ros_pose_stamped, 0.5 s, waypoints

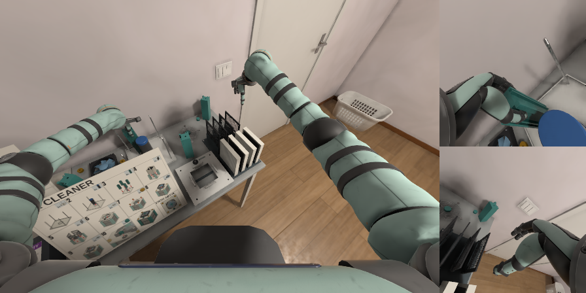R 662 -86 306, 0 0 -100, 97 24 0, 68, tips 13 -1 105, 18 80 105, 3 79 106. L 599 447 148, 0 0 -100, -84 -55 0, 41, tips 12 -13 104, 18 -67 105, 3 -65 105. Base. Head 0 52. Camera 78 2 706, 61 0 -79, 0 -100 0
right_pose: {position: {x: 0.6623, y: -0.0859, z: 0.3058}, orientation: {x: 0.618, y: 0.786, z: -0.001, w: 0.001}}
right_gripper: {position: 0.0682}
right_thumb: {thumb_x: 0.0125, thumb_y: -0.0013, thumb_z: 0.1046}
right_index: {index_x: 0.0176, index_y: 0.0796, index_z: 0.1052}
right_middle: {middle_x: 0.0035, middle_y: 0.0792, middle_z: 0.1056}
left_pose: {position: {x: 0.5989, y: 0.4468, z: 0.1480}, orientation: {x: -0.880, y: 0.475, z: -0.003, w: 0.000}}
left_gripper: {position: 0.0407}
left_thumb: {thumb_x: 0.0125, thumb_y: -0.0126, thumb_z: 0.1042}
left_index: {index_x: 0.0176, index_y: -0.0670, index_z: 0.1049}
left_middle: {middle_x: 0.0034, middle_y: -0.0647, middle_z: 0.1046}
base: {forward: 0.0000, left: 0.0000, turn_left: 0.000}
head: {pan: -0.001, tilt: 0.899}

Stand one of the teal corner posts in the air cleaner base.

right_pose: {position: {x: 0.6626, y: -0.0862, z: 0.3055}, orientation: {x: 0.618, y: 0.786, z: -0.002, w: 0.000}}
right_gripper: {position: 0.0684}
right_thumb: {thumb_x: 0.0123, thumb_y: -0.0013, thumb_z: 0.1046}
right_index: {index_x: 0.0181, index_y: 0.0799, index_z: 0.1051}
right_middle: {middle_x: 0.0036, middle_y: 0.0793, middle_z: 0.1055}
left_pose: {position: {x: 0.5991, y: 0.4558, z: 0.1189}, orientation: {x: -0.878, y: 0.479, z: -0.014, w: 0.003}}
left_gripper: {position: 0.0521}
left_thumb: {thumb_x: 0.0125, thumb_y: -0.0066, thumb_z: 0.1042}
left_index: {index_x: 0.0176, index_y: -0.0721, index_z: 0.1049}
left_middle: {middle_x: 0.0034, middle_y: -0.0717, middle_z: 0.1046}
base: {forward: 0.0001, left: -0.0001, turn_left: 0.000}
head: {pan: -0.001, tilt: 0.897}
